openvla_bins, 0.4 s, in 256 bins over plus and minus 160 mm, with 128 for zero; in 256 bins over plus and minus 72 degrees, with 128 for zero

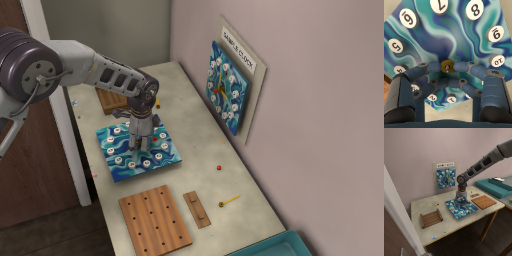R -160 55 1150, -8 68 73, 17 -71 68, 19, tips 19 -18 131, 18 17 130, -18 6 131, -18 -5 131. Base. Camera 1723, 7 -68 -73

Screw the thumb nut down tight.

121 134 121 121 185 189 8 128 128 128 128 128 128 128 128 128 128 128 128 128 128 128
